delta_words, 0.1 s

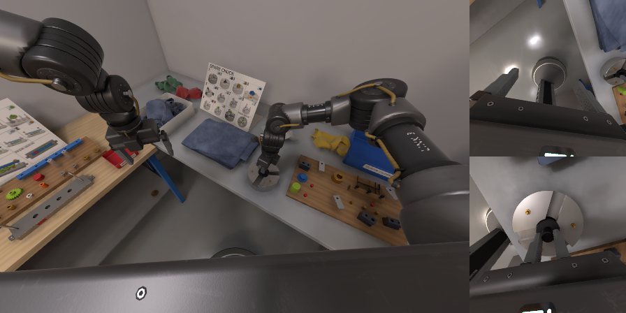R 140 618 392, 0 100 0, 57 0 82, 23. L -261 389 292, 0 100 0, 96 0 27, 110. Base. Camera 710, 0 80 60, 100 0 0

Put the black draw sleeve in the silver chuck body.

R down 5 tipaway 0 close 23 L right 0 B500500500
